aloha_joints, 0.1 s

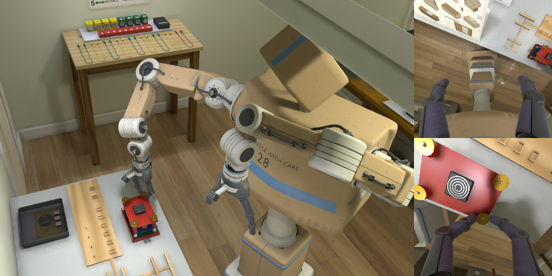R joints 25 84 -62 112 -57 -18 -157, 201 -481 916, -1 1 -100, -3 -100 -1, 23, tips 0 -20 146, 0 20 146. L joints 129 -12 -95 91 -75 38 -74, 284 -21 1233, 0 0 -100, 0 -100 0, 126, tips 0 75 146, 0 -74 147. Torso joints 662. Base. Camera 915 409 2095, -60 -50 -62, -67 74 5
[2.248, -0.206, -1.662, 1.583, -1.308, 0.656, -1.295, 1.00, 0.000, 0.075, 0.146, 0.000, -0.074, 0.147, 0.437, 1.469, -1.082, 1.963, -0.995, -0.312, -2.738, 0.18, 0.000, -0.020, 0.146, 0.000, 0.020, 0.146, 0.662, 0.000, 0.000, 0.000]

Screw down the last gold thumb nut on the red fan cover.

[2.249, -0.207, -1.663, 1.582, -1.308, 0.656, -1.295, 1.00, 0.000, 0.075, 0.146, 0.000, -0.074, 0.147, 0.437, 1.469, -1.082, 1.962, -0.995, -0.312, -2.738, 0.05, 0.000, -0.015, 0.144, 0.000, 0.014, 0.145, 0.662, 0.000, 0.000, 0.000]
